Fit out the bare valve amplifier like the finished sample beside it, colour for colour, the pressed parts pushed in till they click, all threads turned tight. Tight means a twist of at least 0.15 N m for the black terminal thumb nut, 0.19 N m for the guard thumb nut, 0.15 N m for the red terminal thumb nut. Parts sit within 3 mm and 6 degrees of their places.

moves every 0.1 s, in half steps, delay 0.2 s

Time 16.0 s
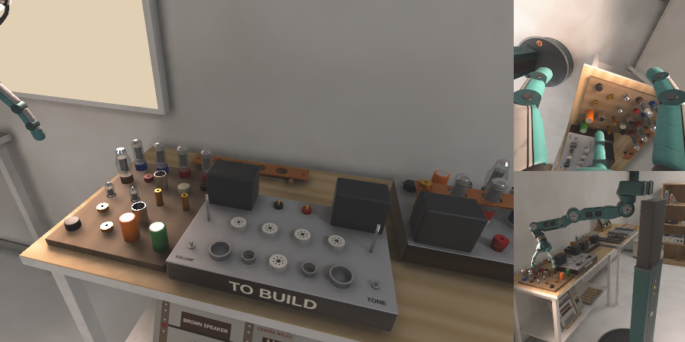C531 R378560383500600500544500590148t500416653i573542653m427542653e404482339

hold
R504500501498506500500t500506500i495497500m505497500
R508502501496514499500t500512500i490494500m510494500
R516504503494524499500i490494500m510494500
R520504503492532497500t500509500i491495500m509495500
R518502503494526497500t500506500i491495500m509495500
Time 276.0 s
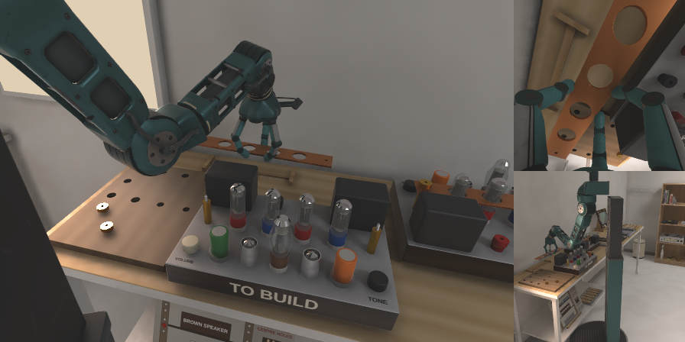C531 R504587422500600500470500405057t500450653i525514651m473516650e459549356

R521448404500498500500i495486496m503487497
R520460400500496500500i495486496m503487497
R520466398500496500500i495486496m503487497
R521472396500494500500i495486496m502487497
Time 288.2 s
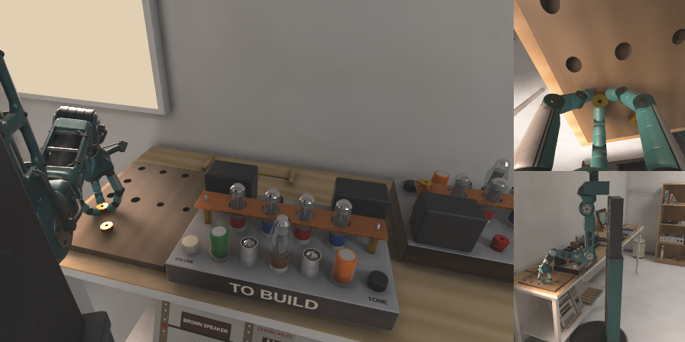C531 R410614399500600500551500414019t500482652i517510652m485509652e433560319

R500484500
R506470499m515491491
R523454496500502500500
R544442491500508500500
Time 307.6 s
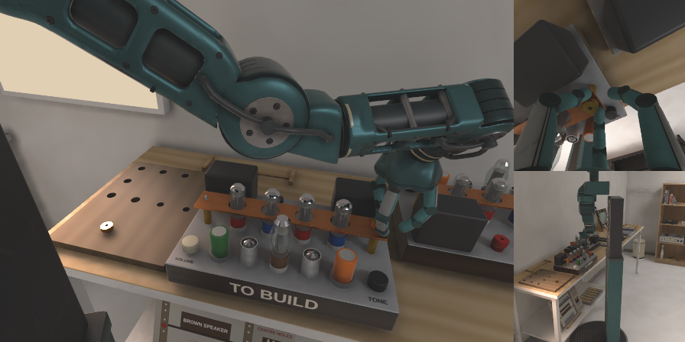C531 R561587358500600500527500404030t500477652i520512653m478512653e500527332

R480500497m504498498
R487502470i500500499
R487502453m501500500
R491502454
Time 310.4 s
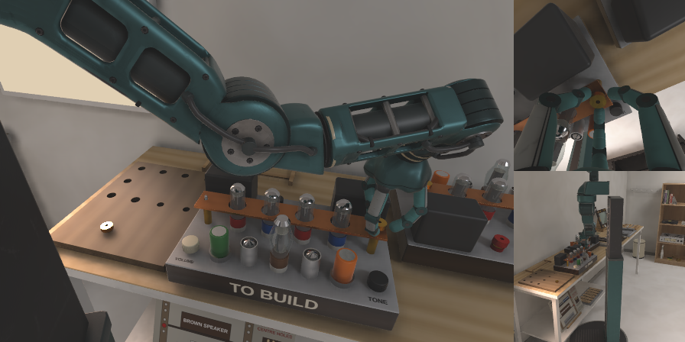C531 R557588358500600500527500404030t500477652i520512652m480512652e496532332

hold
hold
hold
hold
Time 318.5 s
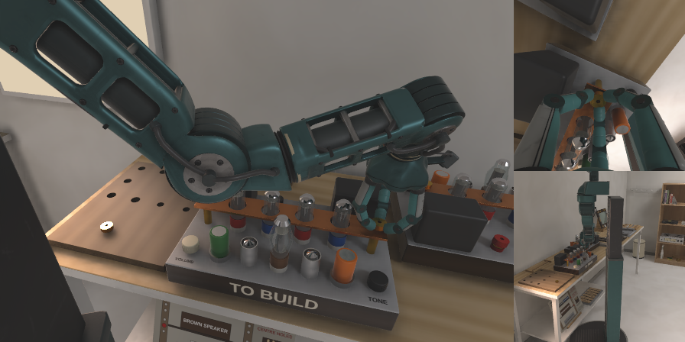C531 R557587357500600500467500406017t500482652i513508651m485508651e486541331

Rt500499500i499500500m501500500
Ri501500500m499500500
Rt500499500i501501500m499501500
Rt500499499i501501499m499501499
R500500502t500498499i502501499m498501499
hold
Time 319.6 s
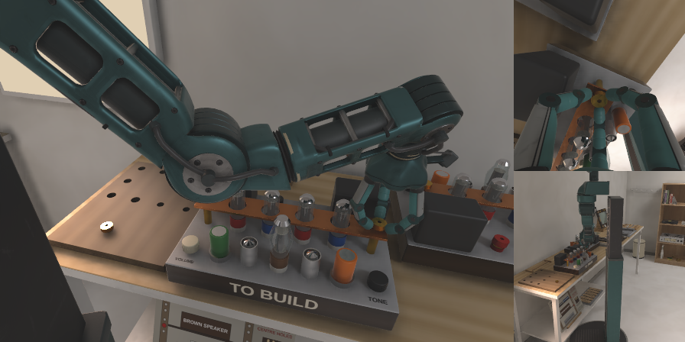C531 R557587358500600500466500406026t500478652i517510651m482511651e486541332

R496456499
R486440500t500496501i504503501m496502501
R465438503500498500500i505503501
R440446507500496502500m496502501
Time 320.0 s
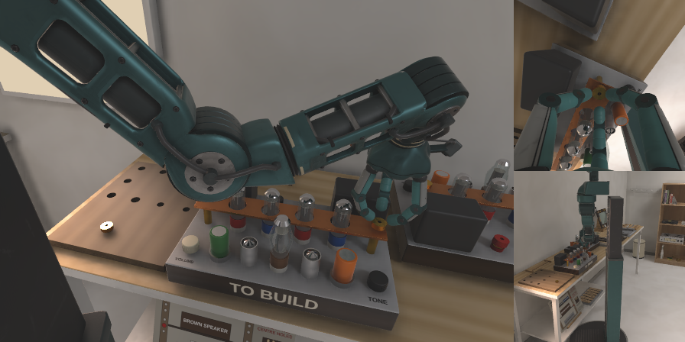C531 R556580358501600500466500406026t500478652i518510651m481511651e487540332

R417462513500494502500t500498500i503502501
R400478517
R389490521500496502500
R387498523
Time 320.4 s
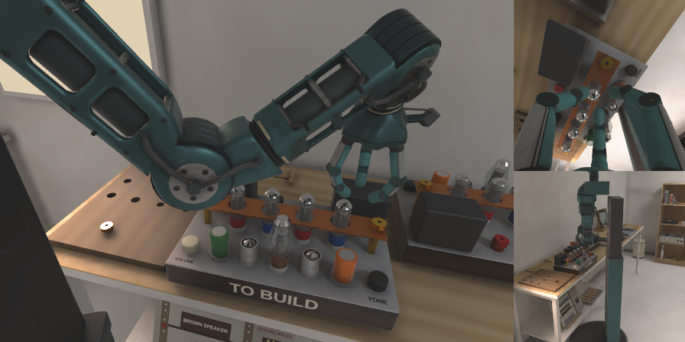C531 R542570360501600500469500405035t500474652i522513652m478513652e482544332

R387502523500496502500
R389502523500496502500
R389504523500494502500
R389508521500492502500
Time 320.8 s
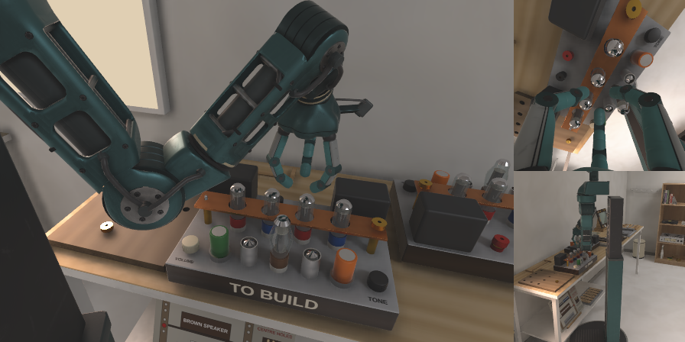C531 R518569365501600500471500404036t500474652i523513652m477513652e466553333

R390510519500486502500
R392512519500480502500
R400514515500472502500
R413518511502468502500
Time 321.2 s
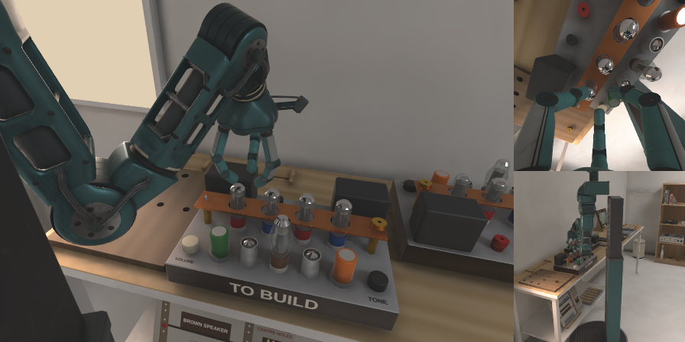C531 R494571370501600500479500402036t500474652i523513652m477513652e449558331

R425520510502464502500
R434520510500462500500
R440520511500460500500
R442520509500462502500
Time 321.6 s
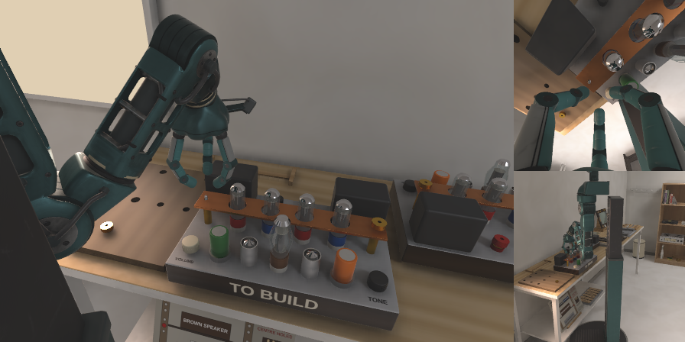C531 R476575372501600500504500400036t500473652i523513652m477513652e437560326

R444520509500462502500
R446520508502462502500
R448520508502462502500
R448520508500462500500
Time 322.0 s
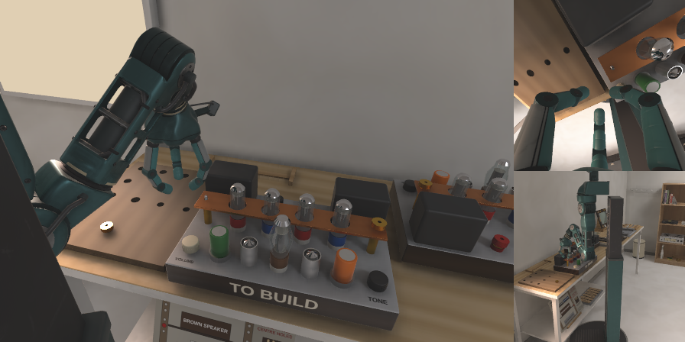C531 R464579375501600500532499405036t500473652i523513652m477513652e431560322

R448520510500460500500
R448520510500460502500
R448520508500462502500
R448520508500462500500
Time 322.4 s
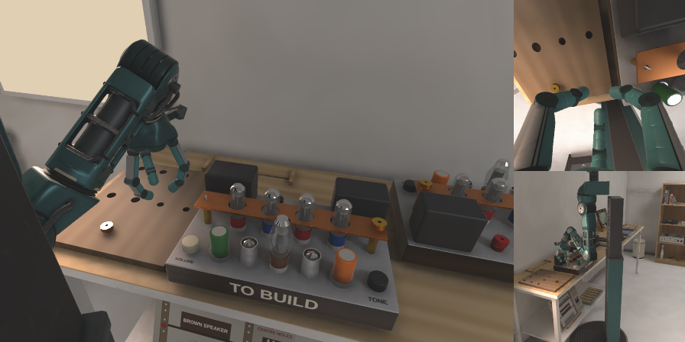C531 R452583377501600500558500419036t500473652i523513652m477513652e428560318

R448520508502462500500
R448520508502462502500
R450522508500462502500
R450524508500462502500
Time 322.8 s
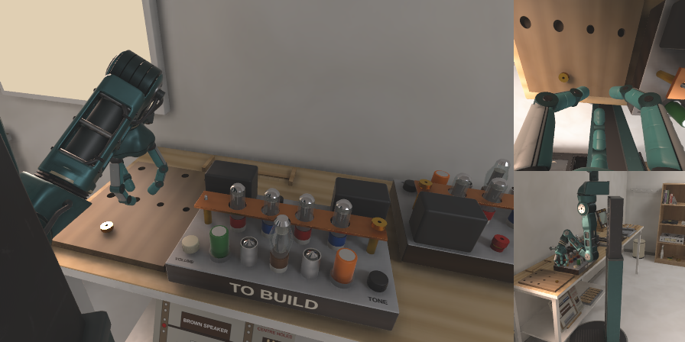C531 R441588378501600500579500439036t500473652i523513652m477513652e428560315

R450524508500462500500
R450526508500462500500
R450532508500462502500
R452536509500464502500
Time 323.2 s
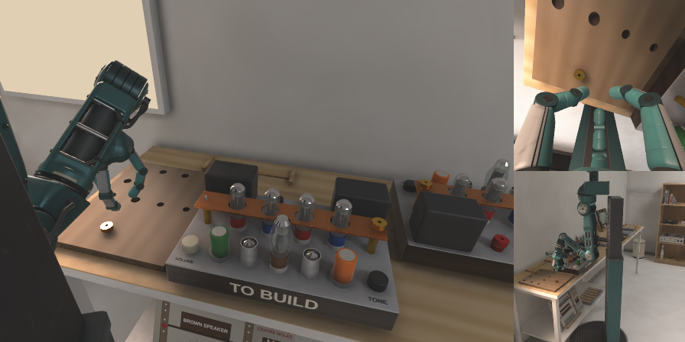C531 R430593380501600500593499464036t500473652i523513652m477513652e430560315

R461540506502470502500
R473538504502480502500
R486530502500488500500
R496518499
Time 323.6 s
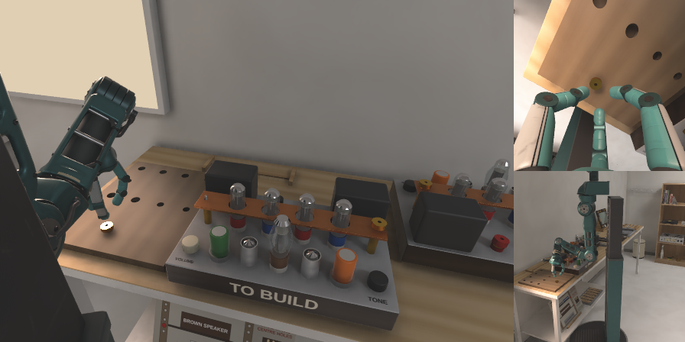C531 R421601382500600500599500488036t500473652i523513652m477513652e432560316

R500508500
hold
hold
hold
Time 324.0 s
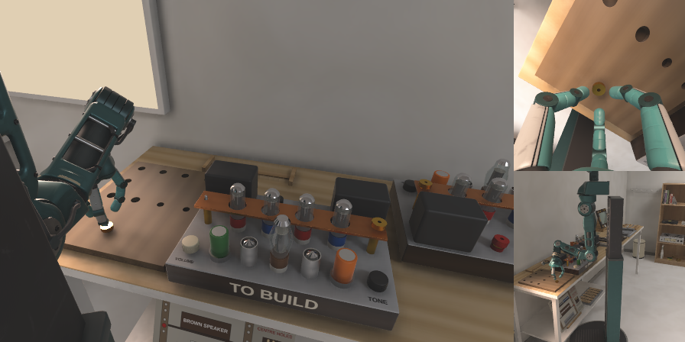C531 R420605382500600500600500491036t500473652i523513652m477513652e432560316

R498510500
R496522499
R498532498
R500538500t500503500i498499500m502499500
R500532500t500505500i496498500m504498500
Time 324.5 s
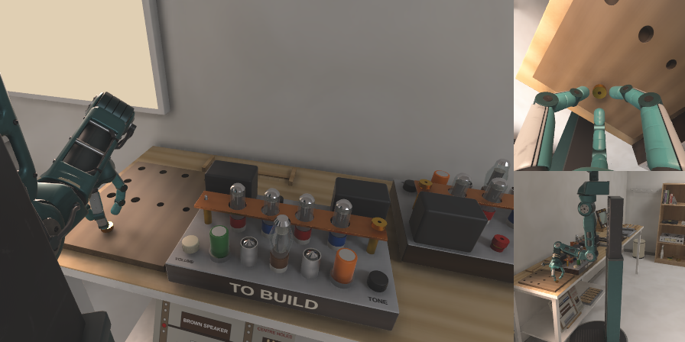C531 R419608382500600500600500491036t500473652i523513652m477513652e432560316

R500520500
Rt500505500i496498500m504498500
Rt500505500i496498500m504498500
Rt500505500i496498500m504498500
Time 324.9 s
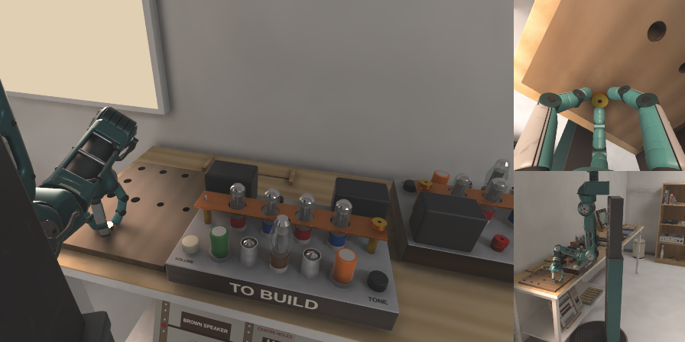C531 R419614382500600500600500491028t500478652i520511652m481511652e432560315

R500500500t500505500i496498500m504498500
Rt500502499i497498499m503498499
Rt500508496i489493494m511494494
Rt500514492i481489488m519489488
Rt500517491i479488487m521488487
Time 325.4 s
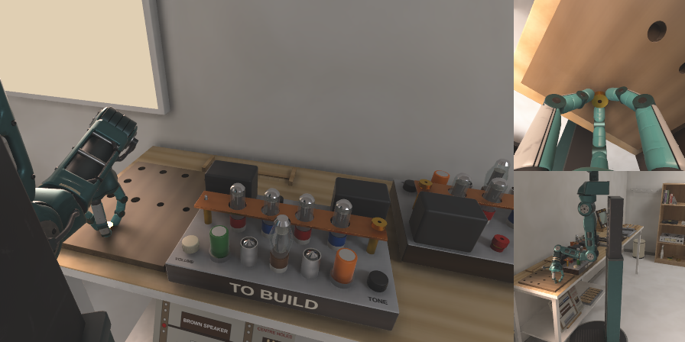C531 R419613382500600500600500491021t500482653i517510653m483510653e432560315

R500498500m519489488
R500488500
R502476500500502500500
R514462500500512500500
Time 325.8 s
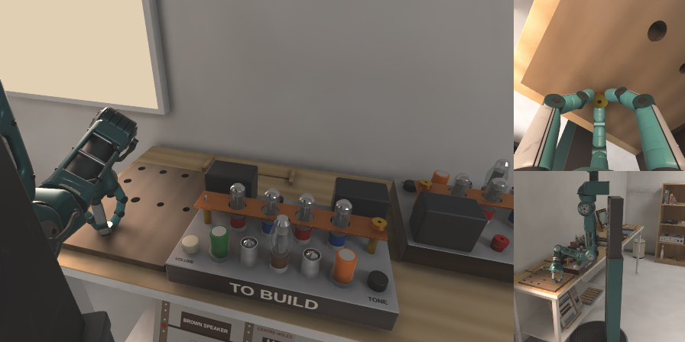C531 R419613382500600500600500491018t500483652i516509651m485509651e432560315

R527450498500522500500
R537452496500530500500
R543460497500536500500
R545466497500540500500
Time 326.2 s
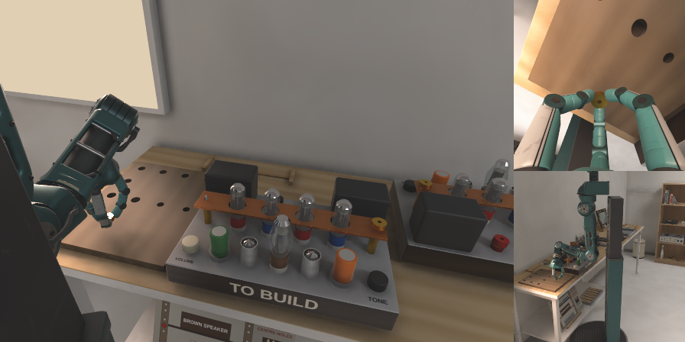C531 R422606382500600500599500483018t500483652i515509651m485509651e431560314

R545470497500540500500
R545472497500538500500
R547474497500538500500
R547476497498538498500
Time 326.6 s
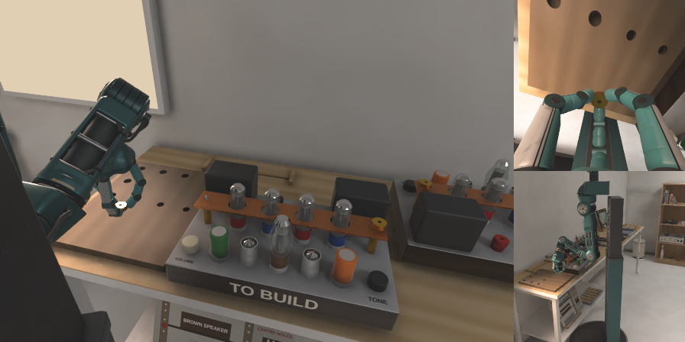C531 R432598381500600500590501456018t500483652i515509651m485509651e429559313

R547476497498540498500
R545474497500540500500
R545474497500538500500
R547476497500538498500
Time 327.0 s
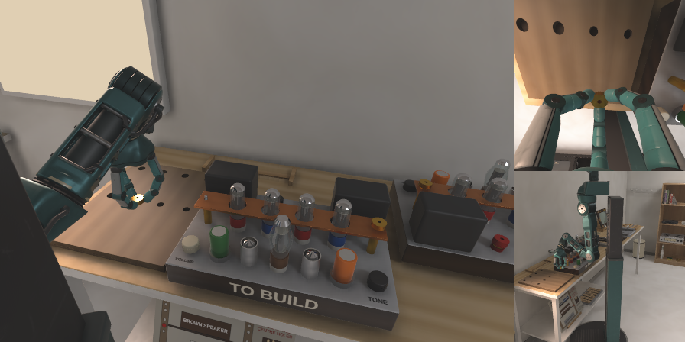C531 R442593380500600500573500432018t500483652i515509651m485509651e427559313

R547476497500540498500
R545476497500540500500
R545476497498538500500
R547478497498538498500
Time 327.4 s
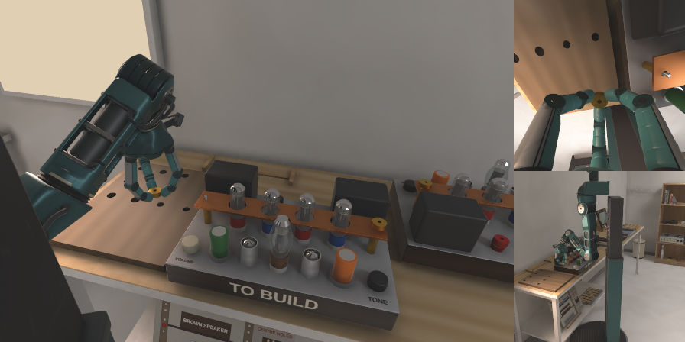C531 R452587379500600501550501414018t500483652i515509651m485509651e427560316

R547478497500540498500
R547478497500540500500i481488488m518489489
R545480497500538500500
R545484497500538498500i481488488m518489489
